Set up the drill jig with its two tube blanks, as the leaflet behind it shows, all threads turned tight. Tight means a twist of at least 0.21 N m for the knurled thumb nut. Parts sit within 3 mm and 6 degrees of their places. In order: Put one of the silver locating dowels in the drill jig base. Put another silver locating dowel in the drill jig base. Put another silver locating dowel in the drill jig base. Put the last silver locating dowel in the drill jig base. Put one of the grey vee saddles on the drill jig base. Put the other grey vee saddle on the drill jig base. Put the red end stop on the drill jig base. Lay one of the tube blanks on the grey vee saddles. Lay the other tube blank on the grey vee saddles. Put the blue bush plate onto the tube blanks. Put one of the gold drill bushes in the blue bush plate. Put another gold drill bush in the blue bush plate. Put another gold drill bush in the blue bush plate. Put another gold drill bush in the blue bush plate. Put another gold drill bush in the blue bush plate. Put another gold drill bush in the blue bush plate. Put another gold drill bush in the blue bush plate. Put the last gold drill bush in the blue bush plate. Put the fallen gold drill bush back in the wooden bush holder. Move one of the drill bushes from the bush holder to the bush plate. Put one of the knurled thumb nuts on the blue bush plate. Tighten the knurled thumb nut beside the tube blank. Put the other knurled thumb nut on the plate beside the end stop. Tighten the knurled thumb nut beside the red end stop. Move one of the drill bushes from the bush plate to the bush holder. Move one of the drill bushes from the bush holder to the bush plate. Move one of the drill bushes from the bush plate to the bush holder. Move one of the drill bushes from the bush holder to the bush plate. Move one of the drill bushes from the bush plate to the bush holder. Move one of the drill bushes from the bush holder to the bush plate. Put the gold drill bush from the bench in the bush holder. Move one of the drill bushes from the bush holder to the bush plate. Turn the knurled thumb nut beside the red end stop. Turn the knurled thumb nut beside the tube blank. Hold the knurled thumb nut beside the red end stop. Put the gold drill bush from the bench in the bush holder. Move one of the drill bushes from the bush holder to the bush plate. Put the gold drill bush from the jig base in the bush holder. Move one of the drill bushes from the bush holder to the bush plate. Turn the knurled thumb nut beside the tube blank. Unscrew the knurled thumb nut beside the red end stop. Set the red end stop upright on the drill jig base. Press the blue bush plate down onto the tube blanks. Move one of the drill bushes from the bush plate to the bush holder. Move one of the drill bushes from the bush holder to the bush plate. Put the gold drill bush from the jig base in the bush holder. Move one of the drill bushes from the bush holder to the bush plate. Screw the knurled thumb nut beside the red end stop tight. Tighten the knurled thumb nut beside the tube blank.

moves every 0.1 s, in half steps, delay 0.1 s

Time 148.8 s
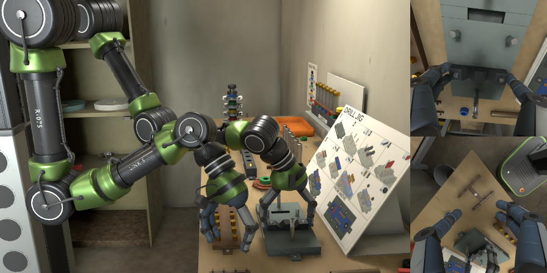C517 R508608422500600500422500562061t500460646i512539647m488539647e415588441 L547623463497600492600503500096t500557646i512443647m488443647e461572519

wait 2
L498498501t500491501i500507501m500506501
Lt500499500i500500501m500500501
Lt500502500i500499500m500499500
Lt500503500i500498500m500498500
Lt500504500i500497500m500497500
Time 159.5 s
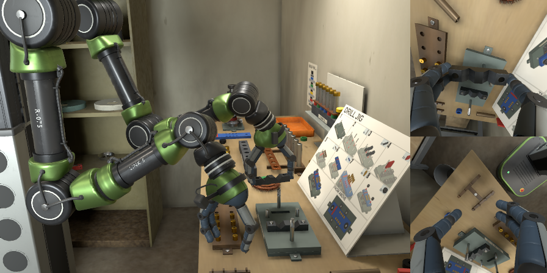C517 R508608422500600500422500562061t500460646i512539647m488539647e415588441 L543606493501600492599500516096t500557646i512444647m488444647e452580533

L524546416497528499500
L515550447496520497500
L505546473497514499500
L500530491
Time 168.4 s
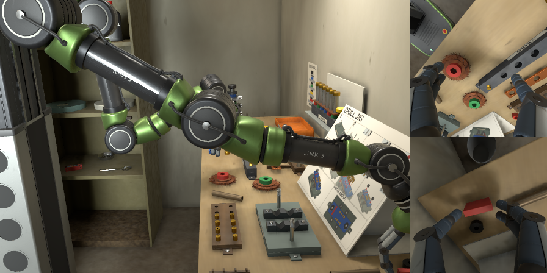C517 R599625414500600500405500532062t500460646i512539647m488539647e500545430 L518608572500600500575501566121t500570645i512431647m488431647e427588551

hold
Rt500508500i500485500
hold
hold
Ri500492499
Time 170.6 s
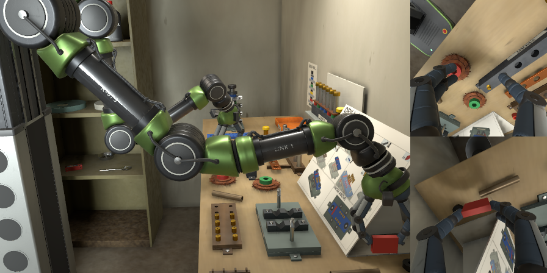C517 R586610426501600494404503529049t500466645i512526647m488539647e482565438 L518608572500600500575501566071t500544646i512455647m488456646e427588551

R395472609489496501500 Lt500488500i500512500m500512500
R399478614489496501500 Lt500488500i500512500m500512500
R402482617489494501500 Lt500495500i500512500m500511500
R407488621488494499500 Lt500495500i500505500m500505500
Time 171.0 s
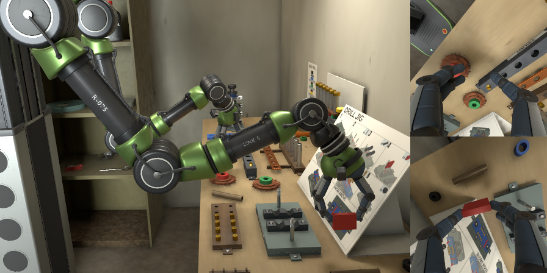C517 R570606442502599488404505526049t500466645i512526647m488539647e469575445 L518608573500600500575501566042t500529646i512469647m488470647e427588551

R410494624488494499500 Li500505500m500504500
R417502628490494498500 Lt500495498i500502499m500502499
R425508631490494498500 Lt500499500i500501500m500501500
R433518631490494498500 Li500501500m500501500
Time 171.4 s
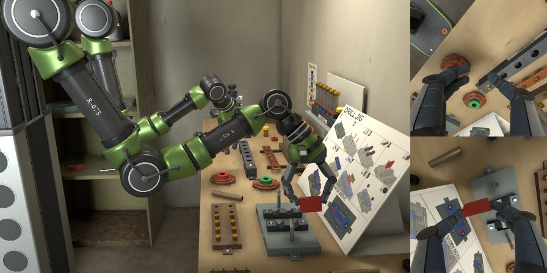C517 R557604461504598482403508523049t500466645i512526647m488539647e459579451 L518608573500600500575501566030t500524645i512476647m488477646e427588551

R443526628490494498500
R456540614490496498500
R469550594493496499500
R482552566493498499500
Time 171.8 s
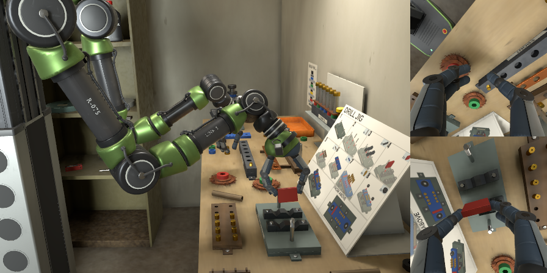C517 R548608480505597477402510519049t500466645i512527647m488539647e454580458 L518608573500600500575501566029t500524646i512477646m488477646e427588551

R489550538
R495538518
R496522506500498500500
hold
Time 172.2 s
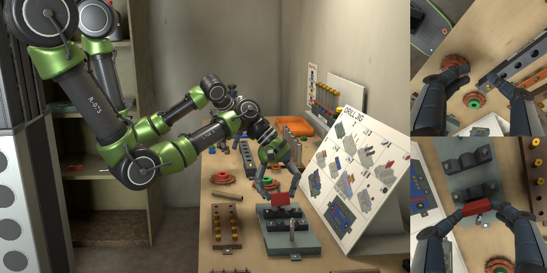C517 R546616489506596474402511518049t500466645i512527647m488539647e454580461 L518608573500600500575501566029t500524646i512477646m488478646e427588551

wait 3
R499498498
hold
R500496496503502501500
R501496493504504500500
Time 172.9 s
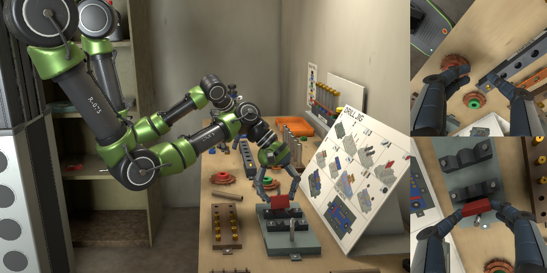C517 R546618489506596474402511517049t500466645i512526647m488539647e453580461 L518608573500600500575501566029t500524646i512477646m488478646e427588551

R501498493
R500504496
R496504500
R492504502504500500500
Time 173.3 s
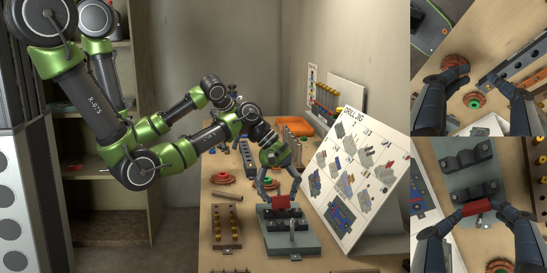C517 R547618488505597476402510519049t500466645i512526647m488539647e454580460 L518608573500600500575501566029t500524646i512477646m488478646e427588551

R494500496517500503500
R497500488530500508500
R502498481542500509500
R505500478545500510500
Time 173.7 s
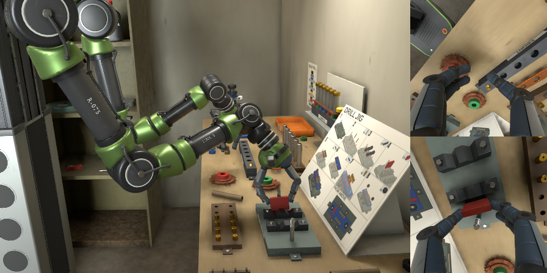C517 R546619488504598482402508520049t500466645i512526647m488539647e453581459 L518608573500600499575501566029t500524646i512477646m488478646e427588551

R505502482534500506500
R503504488
hold
R499500498
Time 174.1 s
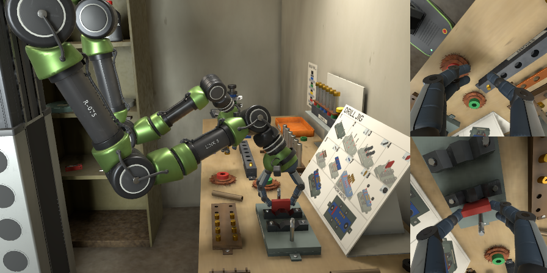C517 R547619486500600501402499521049t500466645i512526647m488539647e452582454 L518608572500600500575501566029t500524646i512477646m488478646e427588551

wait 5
R499498498
hold
hold
R499504498
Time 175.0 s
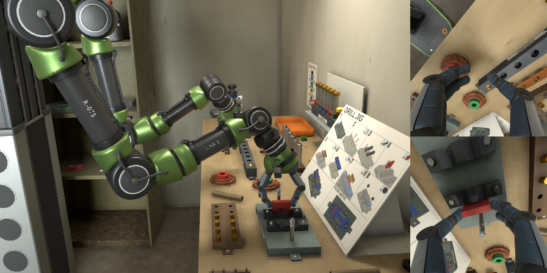C517 R547620486500600502402499521049t500466645i512526647m488539647e452582454 L518608573500600500575501566029t500524646i512477646m488478646e427588551

R497508499
R497510499
R496508497
hold
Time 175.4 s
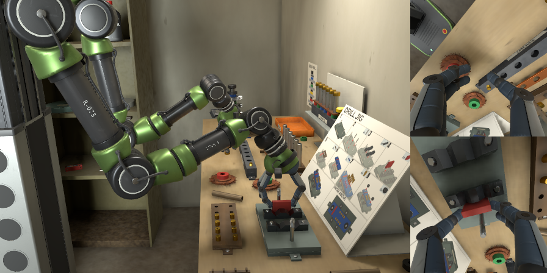C517 R547620486500600502402500521049t500466645i512527647m488539647e452582454 L518608573500600500575501566029t500524646i512477646m488478646e427588551

Rt500503500i500496499
Rt500504501i500495499
Rt500506501i500492499
Rt500496501i500506500
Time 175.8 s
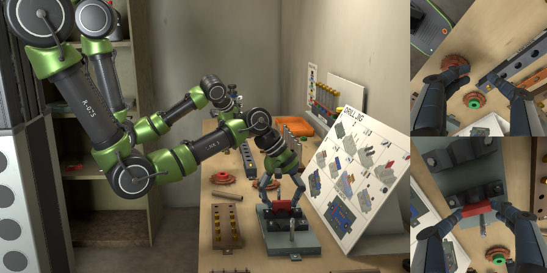C517 R547620486500600502402500521051t500465646i512527647m488539647e452582454 L518608573500600500575501566029t500524646i512477646m488478646e427588551

Rt500490499i500516499
Rt500485497i500517499
R497500499t500491498i500513499
Rt500496498i500502500
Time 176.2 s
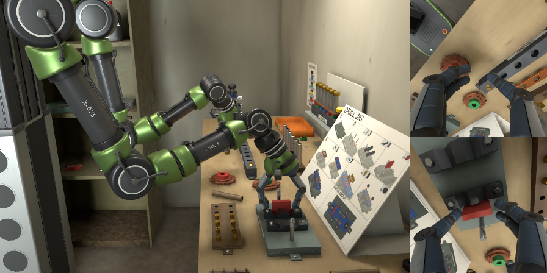C517 R547621486500600502402499521065t500457646i512540646m488539647e452582454 L518608573500600500575501566029t500524646i512477646m488478646e427588551

Rt500504500i500497501
Rt500510501i500495501
Rt500507501
Rt500503501
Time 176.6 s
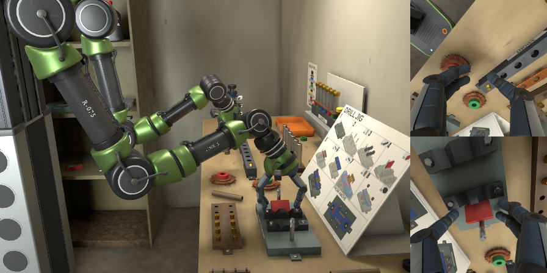C517 R547621486500600502402499521065t500457645i512541647m488539647e452582454 L518608573500600500575501566029t500524646i512477646m488478646e427588551

Rt500499501
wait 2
R497476499 L496504473499496498500
R497450495500502500500 L494510445497490499500
R491424476500508500500 L489518406496484500500
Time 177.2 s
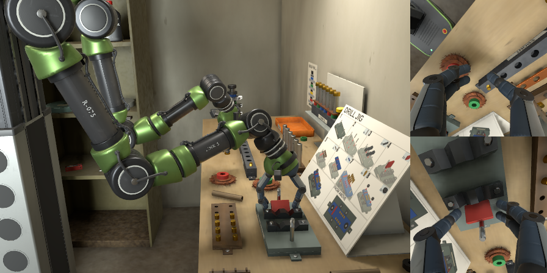C517 R547621486500600502402499521062t500459646i512539647m488539647e452582454 L518608572500600499575501566029t500524646i512477646m488478646e427588551

R481412449500516500500 L485524379494478501500
R467418416500522500500 L483528360494476501500
R456430393498524501500 L481528352492474502500
R451448377498524501500 L483528351491474500500
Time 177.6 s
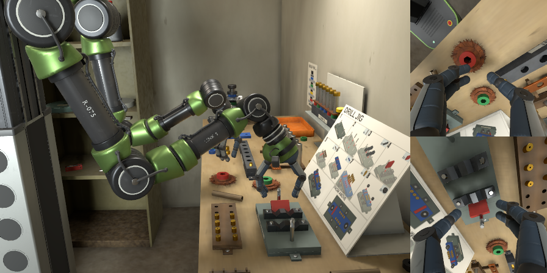C517 R545609480500600502404500527062t500459646i512539647m488539647e452582453 L517612556500600497568502573029t500524646i512477646m488478646e425588550

R448460370498526501500 L483528356491474500500
R449472367498526501500 L485526370493476499500
R446480366498526501500 L486522390494480501500
R445490365498526501500 L488516413496484500500
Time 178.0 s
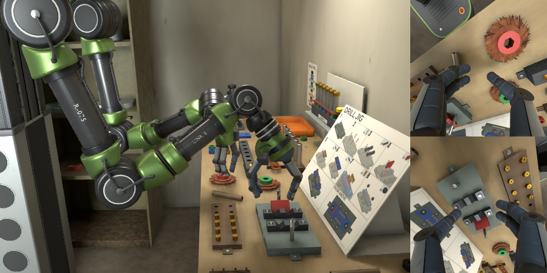C517 R537602461501600502408500539062t500459646i512539647m488539647e446584447 L514616534501600493557505582029t500524646i512477646m488478646e426588548

R445496365498526501500 L492512435496488500500
R449506367498526501500 L495508461
R451512377498524501500
R456522393498520501500 L497500493
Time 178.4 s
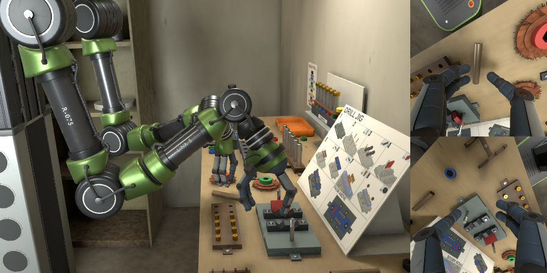C517 R529601440501600502414500552062t500459646i512539647m488539647e439587442 L513619522501600491551507586029t500524646i512477646m488478646e428588546

R464528413497518499500
R475534437497514499500
R481534460497512499500
R491524480
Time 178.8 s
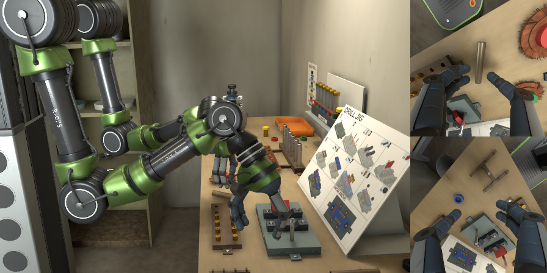C517 R523605425501600501420500560062t500459646i512539647m488539647e432588439 L513619521501600491551507586029t500524646i512477646m488478646e428588546

R494514492
hold
hold
hold
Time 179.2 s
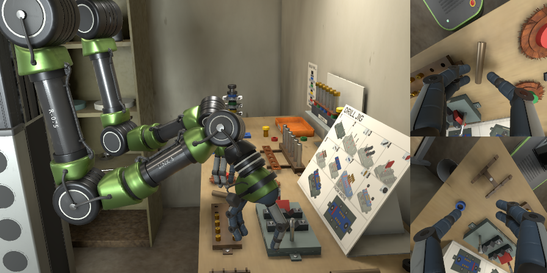C517 R522608422501600500422500563062t500459646i512539647m488539647e430588439 L513619521501600491551507586029t500524646i512477646m488478646e428588546

hold
hold
R499498503
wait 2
Rt500508500i500491500m500492500 L498514501
Rt500512500i500488500m500488500 L497530499498498501500
Rt500512500i500488500m500488500 L496544500
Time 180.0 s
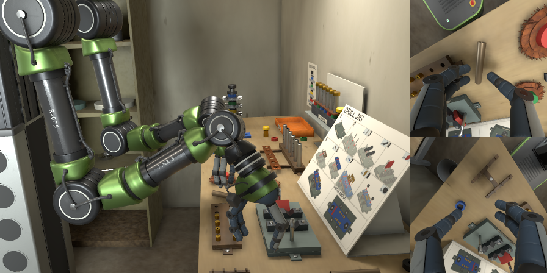C517 R523608423501600500422500563054t500463646i512535647m488535647e430588439 L513620521501600491551507586029t500524646i512477646m488478646e428588546

Rt500502499i500498499m500499499 L496550500
Rt500510497i500491498m500492498 L496546500500498500500
Rt500505500i500495500m500496500 L497536499
L497522499
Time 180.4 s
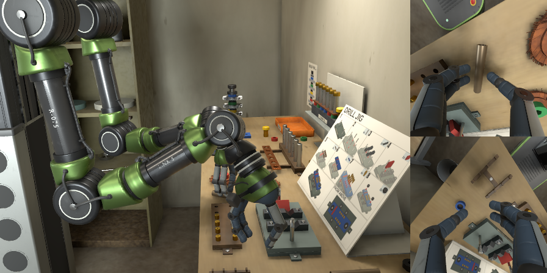C517 R523608423501600500422500563034t500474644i512525646m488526646e430588439 L512627521501600490550508586029t500524646i512477646m488478646e426588547

Rt500502500i500498500m500498500
Rt500514495i500489497m500489497 L498504501
Rt500501500i500499500m500499500
Ri500502501m500501501
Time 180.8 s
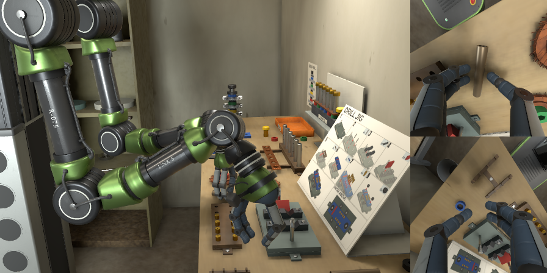C517 R522608423501600500422500563024t500480644i512520646m488521646e430588439 L512629521501600491549508587029t500524646i512477646m488478646e426588547

Rt500493502
Lt500496500i500504500m500503500
Lt500495500i500505500m500504500
Ri500501500 Lt500495500i500505500m500504500
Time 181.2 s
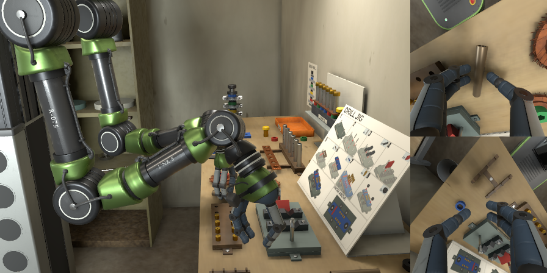C517 R522608423501600500422500563028t500477645i512522647m488522647e430588439 L512629521501600491549507587026t500522645i512479646m488479646e426588547

Lt500495500i500505500m500504500
Lt500495500i500505500m500504500
Lt500495500i500505500m500504500
Lt500501500i500501500m500504500
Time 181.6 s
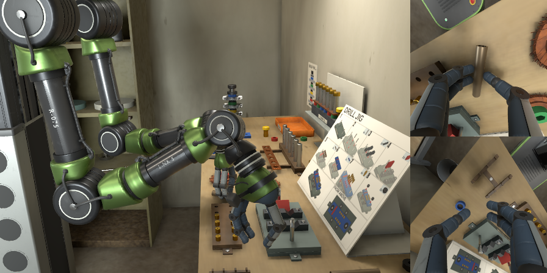C517 R523608423501600500422500563029t500476645i512522647m488522647e430588439 L512629521501600491549507587016t500517646i512484647m488484646e426588547

Lt500499500i500501500m500501500
Lt500495498i500504498m500502499
Lt500492497i500506498m500504498
L498498501t500492497i500506498m500505498
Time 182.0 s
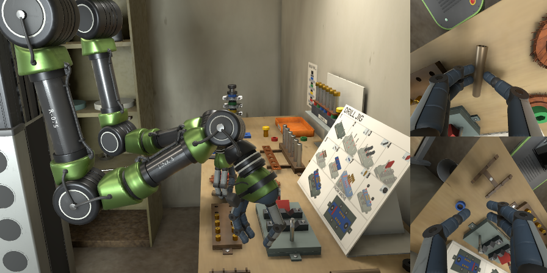C517 R522608423501600500422500563029t500476645i512522647m488522647e430588439 L512629521501600491550508587015t500517646i512485647m488484647e426588547

L501482497500504500500
L506462490500508500500i500506498
L523442469500522500500
L541430447500536500500
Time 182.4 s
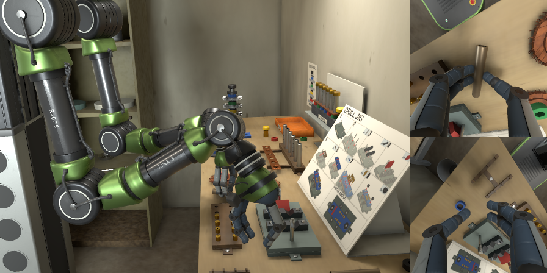C517 R523608423501600500422500563029t500476645i512522647m488522647e430588439 L513626520501600491551508585013t500515645i512485647m488485646e426588546

L559426424500548500500
L570428409500554500500
L577434402499558498500
L580440398499558498500
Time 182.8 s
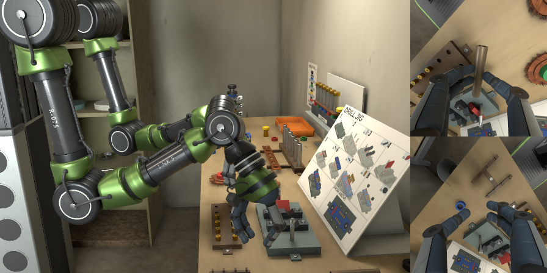C517 R523608423501600500422500563029t500476645i512522647m488522647e430588439 L522616509498600491570508571013t500515645i512485647m488485646e436586541

L583446395499558498500
L584452392499558498500
L585460389500560500500
L585470389500560500500
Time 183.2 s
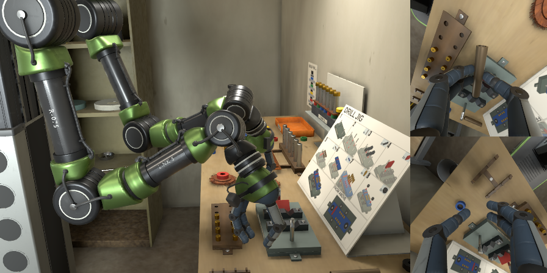C517 R523608423501600500422500563029t500476645i512522647m488522647e430588439 L534608492496600492589508546013t500515645i512485647m488485646e450581532

L582490393499558498500
L577510402497554499500
L560534421497548499500
L542550445497540499500
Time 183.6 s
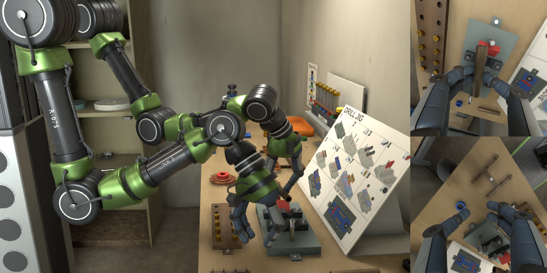C517 R523608422501600500422500563029t500476645i512522647m488522647e430588439 L547607476493600494598508516013t500515645i512485647m488485646e462573522

L523556469497530499500
L509550487499520498500
L503534496
L498516501499504498500
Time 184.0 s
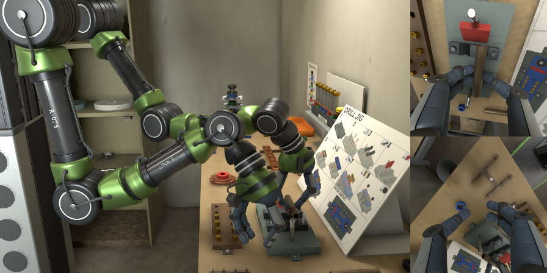C517 R523608422501600500422500563029t500476645i512522647m488522647e430588439 L552615470492600495600508500013t500515645i512485647m488485646e466569519

hold
hold
L499500503
hold
hold
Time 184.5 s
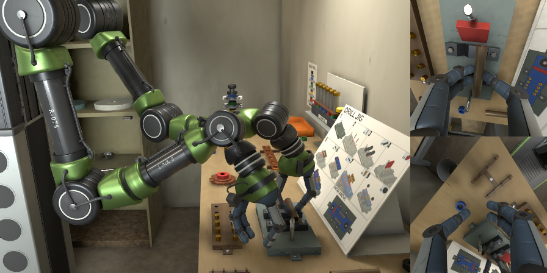C517 R523608422501600500422500563029t500476645i512522647m488522647e430588439 L551616470492600495600508499013t500515645i512485647m488485646e466569520

L499502503500498500500
L498506505500496500500
L498514505
L497520504
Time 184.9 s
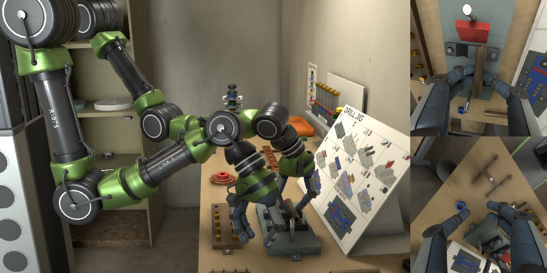C517 R523608422501600500422500563029t500476645i512522647m488522647e430588439 L552617470492600495600508500013t500515645i512485647m488485646e466569520

L498522501
L498518501
hold
hold
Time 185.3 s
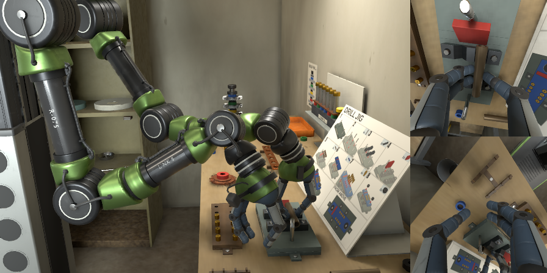C517 R523608422501600500422500563029t500476645i512522647m488522647e430588439 L552620470492600495600508501013t500515645i512485647m488485646e466569520

hold
hold
hold
hold
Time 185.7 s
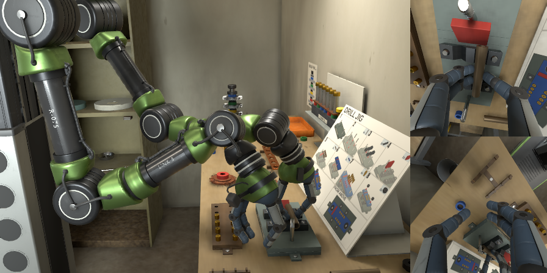C517 R523608422501600500422500563029t500476645i512522647m488522647e430588439 L552621470492600495600508501013t500515645i512485647m488484646e466569520

L497498504
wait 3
R523504502500512500500 Lt500496499i500505498
R551510500501526502500 L499494503t500499500i500502500m500501500
R590518499501544502500 L499474503t500501500i500499500m500499500
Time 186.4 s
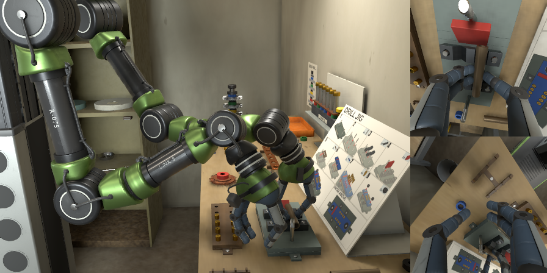C517 R524609422501600500424500565029t500476645i512523647m488522647e430588439 L552621471492600495600508501014t500516645i512485647m488485646e466570520

R620524497501558502500 L497452508500498500500t500502500i500498500m500498500
R638526497501568502500 L494432534499490498500t500503500i500496500m500496500
R647526497500572500500 L488426568499482498500t500507500i500492500m500493500
R645526498500574500500 L483436605502476499500t500507500
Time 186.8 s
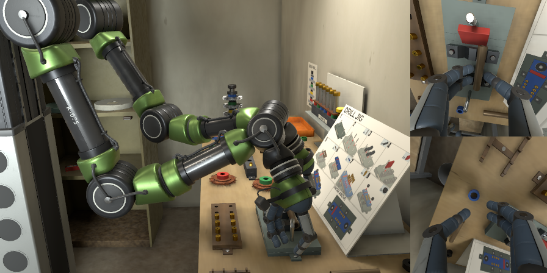C517 R542613422499600502446498584029t500476645i512523647m488522647e447584439 L552614473493600494600507503020t500519645i512482647m488482646e466570520

R640524496500570500500 L479450629502472499500m500496500
R624522497500564500500 L477466644502470499500
R607520498500554500500 L476476651502468499500
R583514498499544498500 L477484652502468499500
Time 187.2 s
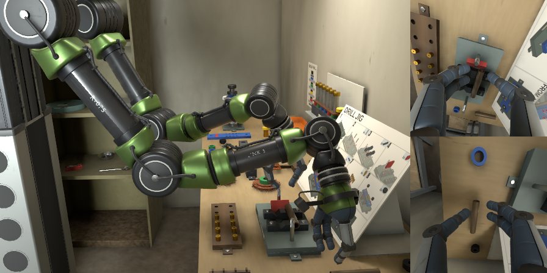C517 R563617421499600502480497598029t500476645i512523647m488522647e472573439 L549607492495600494598506518031t500525645i512476647m488477646e461575528

R559510499499532498500 L477490652503470501500
R535504499499520498500 L477494652503470501500
L475496653503470501500
L475498653502468499500
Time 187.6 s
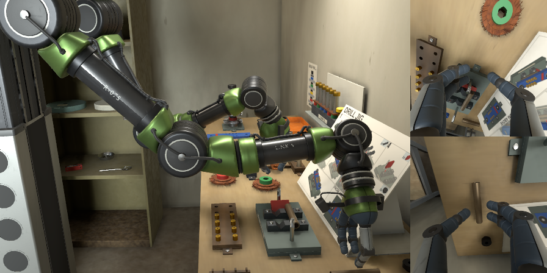C517 R573619420499600502497498600029t500476645i512523647m488522647e485563439 L546605515496600493594506534031t500525645i512476647m488477646e456579537

R498500501 L475500653502468499500
L477502652502470499500
L477504652503470501500
L477506652503470501500
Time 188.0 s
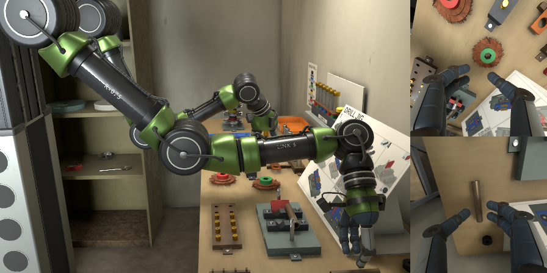C517 R574619420500600502498498600029t500476645i512523647m488522647e486562439 L543605538497600493587506549031t500525645i512476647m488477646e451582545

L476506651503468501500
L476508651502468499500
L476508651502470499500
L476510651502470499500
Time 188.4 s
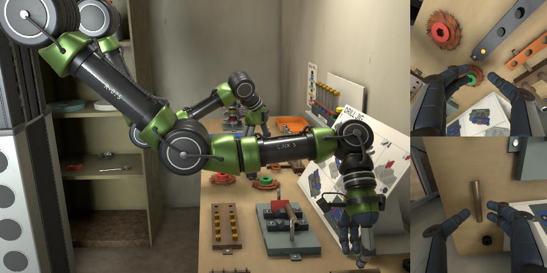C517 R574619420500600502498498600029t500476645i512523647m488522647e486562439 L540606562498600493578506563031t500525645i512476647m488477646e448583551

L477510652503470501500
L479510652504468500500
L479510652504468500500
L478510650504470500500
